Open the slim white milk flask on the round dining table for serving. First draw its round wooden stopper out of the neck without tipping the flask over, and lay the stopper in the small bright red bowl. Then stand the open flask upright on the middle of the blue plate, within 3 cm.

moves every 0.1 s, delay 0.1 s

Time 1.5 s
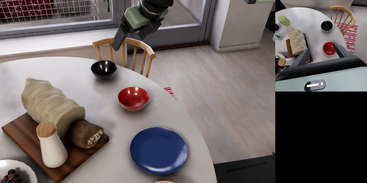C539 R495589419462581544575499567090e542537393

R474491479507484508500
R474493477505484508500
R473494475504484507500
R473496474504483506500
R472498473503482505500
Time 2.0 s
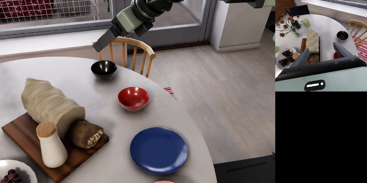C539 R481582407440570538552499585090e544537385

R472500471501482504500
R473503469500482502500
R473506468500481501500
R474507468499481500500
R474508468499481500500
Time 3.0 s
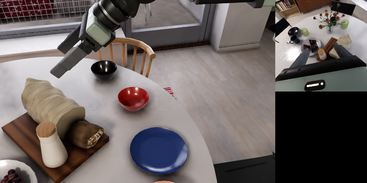C539 R455579376426566494491500600090e527537383

R494508493500496500500
hold
hold
hold
R499509500
R499513500e511506503
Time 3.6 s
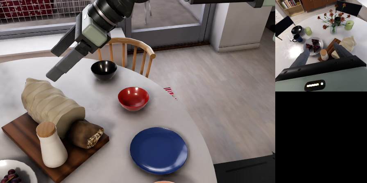C539 R453579373426567490486500599090e525537384

R499519500e511512503
R498525500e511518503
R498530500e509520502
R499534500e508522502
R499537499e508522502
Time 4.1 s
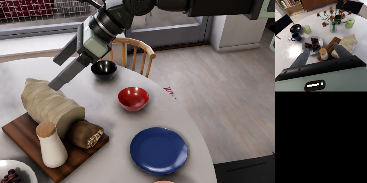C539 R453587373426567490486500599090e525543384

R499536499e508522502
R499533500e510522502
R499533500e510522503
R499533500e510522503
R499533500e510522502
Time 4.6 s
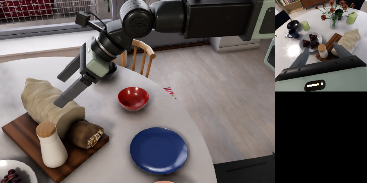C539 R453601373427568490486500599090e524556383

R499532500e510522503
R499534500e509522502
R499533500e509522502
R499533500e509522502
R499533500e509522502
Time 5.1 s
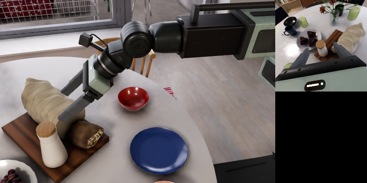C539 R453613373427568490486500599090e524568384

R499534500e509522502
R499533499e509522502
R499533499e509522502
R499531500e510522502
R499527500e512522503
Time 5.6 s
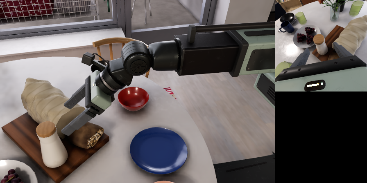C539 R453625373427568490486500599090e524581383

R499520500e512515503
R499514500e510507503
hold
hold
R493507496
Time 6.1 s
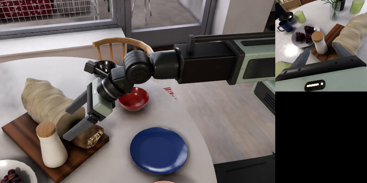C539 R453630373426566490486500599090e525588384

R486508493
R476508491
R470507491500500500482
R471507492
R477508494
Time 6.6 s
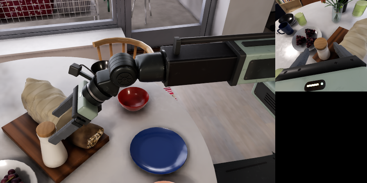C539 R443630370426566490486500599090e516587381

R484508497
R489508498
hold
hold
R499508500
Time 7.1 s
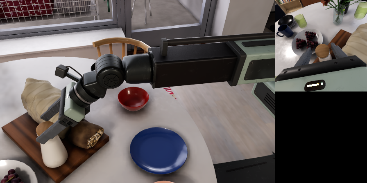C539 R437630369426566490486500599072e508587379

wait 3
R499508501
R499508503500500500460
R499508502500500500460
R499508501500500500460
hold
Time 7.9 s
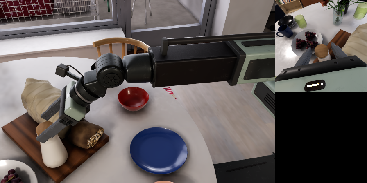C539 R436630369426566490486500599060e509587380

R499508500500500500460
R499508500500500500490
R499509500500500500490
R499510500499500499490
R499511500498500498500
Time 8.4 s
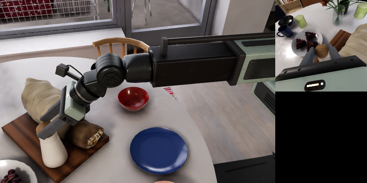C539 R436630369426566489486500599050e509587380

R499511500497500498500
R499511500495500498500
R498511501494500498500
R498512500494500497500
R499512498495500497500
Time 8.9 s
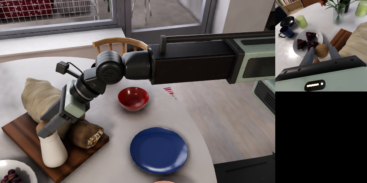C539 R436629370426566486486505599050e508587383

R499512498495500497500
R499512498495500497500
R499511498494500497500
R498511498494500498500
R498510499495500498500
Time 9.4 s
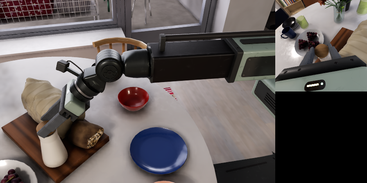C539 R436630370427566483486510598050e507587385

R499510499495500498500
R499510499494500498500
R498510499494500497500
R498510499494500497500
R498510499494500497500
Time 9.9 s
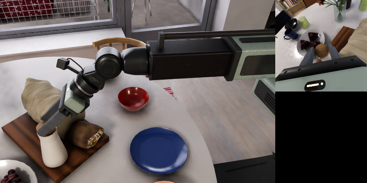C539 R436629371428566478486517598050e507587387

R498510500492500497500
R498509501489500496500
R498509501487500495500
R497509501485499493500
R497508501483498491500
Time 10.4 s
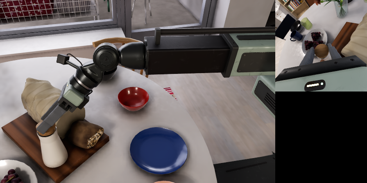C539 R436628371431564467487534593050e505587393

R497508501484497490500
R497508500486496491500
R497508500490496493500
R497507500493498495500
R497504500496501499500
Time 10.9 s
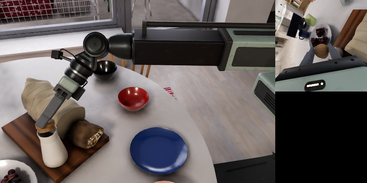C539 R436627372442563448489557582050e498588405

R498501501498503504500
R500499501500504507500
R501498501502505508500
R501498500503506509500
R500499500504505508500
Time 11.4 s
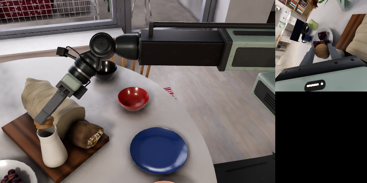C539 R436623373433557452489556582050e502587405

R499503500502503505500
hold
R499508499500500500500
hold
R500508501
R506506508500499501500
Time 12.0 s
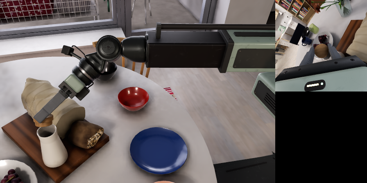C539 R436621373428554456489553584050e507587402

R512504517501498503500
R521504529504497505500
R527505537508496507500
R530508538511494507500
R530512536514493506500
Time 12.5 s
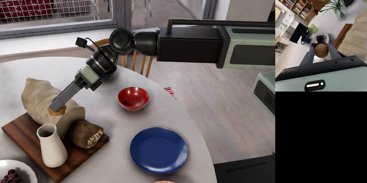C539 R445620384426551456481547587050e517587412

R528514533515493505500
R527514532515494505500
R528513531515493505500
R530512532515493505500
R532511534514492505500
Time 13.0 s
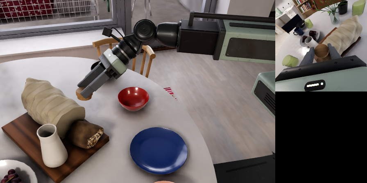C539 R461622402426554461466519592050e534587424

R534511535512492504500
R535513535508492501500
R536515535505492498500
R536515535503491496500
R535515533502491496500
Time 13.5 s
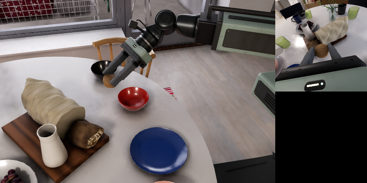C539 R481625421429558461452500588050e550587439

R531513528501493496500
R525511522501495497500
R517509515501496498500
R510508510500497499500
R504507505
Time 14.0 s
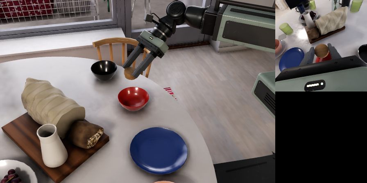C539 R497628435436562454442500581050e559587453

hold
hold
R499506499
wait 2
R499508500
R499512500e509506501
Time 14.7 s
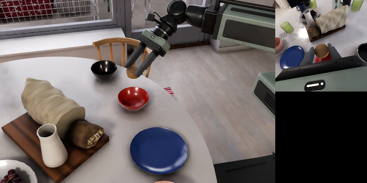C539 R498628436437562453441500580050e560587455

R499519500e509513501
R499526500e508519501
R499532500e508522500
R499536499e506523499
R500535499e506522499
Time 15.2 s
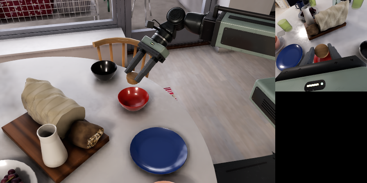C539 R498636436438563454441500580050e560595455

R500531500499500501500e508522501
R499530501e508522501
R499531500e507522501
R499532499e507522500
R499531500e508522500
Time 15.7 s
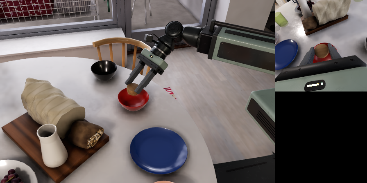C539 R498649436438564454441500580050e560608455

R499530500e508522501
R500528500e509522501
R499524500e510521502
R499516500e509513502
hold
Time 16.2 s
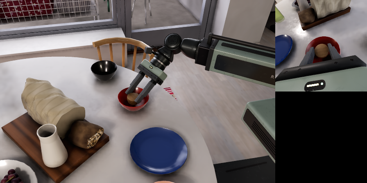C539 R498661436438563454441500580050e560620455

hold
hold
hold
R498509500501500499500
R496512500502500497500
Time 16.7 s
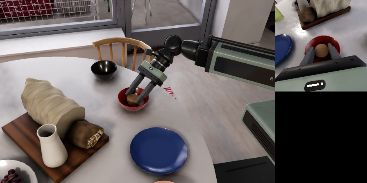C539 R498662436438563454441500580050e560621455

R496512499502500497500
R498510500501500498510
R499508500501500499508
hold
hold
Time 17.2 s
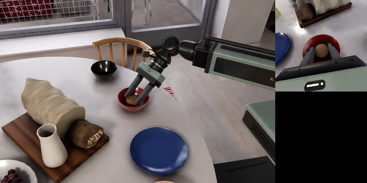C539 R497664436440566455441500580057e558621454

hold
hold
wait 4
R500501500e509496501
R500493500e509488501
R499485500e508481501
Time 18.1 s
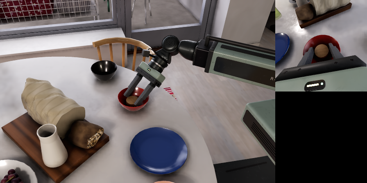C539 R497663436440566455441500580058e558620454

R499480500e509478502
R499477500e511477502
R499478500e510478502
R499480499e509478501
R499483499e508478500
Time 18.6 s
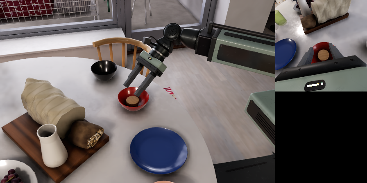C539 R497649436439565455440500580058e558609454

R499488500e507479500
hold
R499504500500500500500
hold
hold
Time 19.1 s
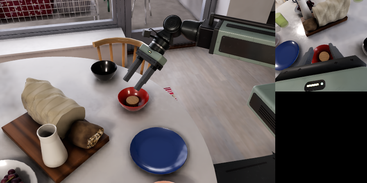C539 R497644436440566455441500580058e558601454

hold
R493500493498502503524
R486493484496504506500
R477487474494506508500
R470483467493507510500
R467484463494508510500
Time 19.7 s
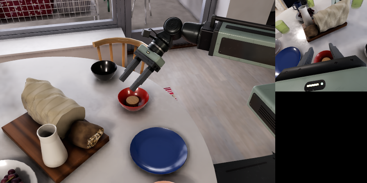C539 R492639430433559455445500583072e557601449

R467488462496509508500
R468495460497509505500
R469500458499510503500
R470503458500510502500
R471505457500509501500
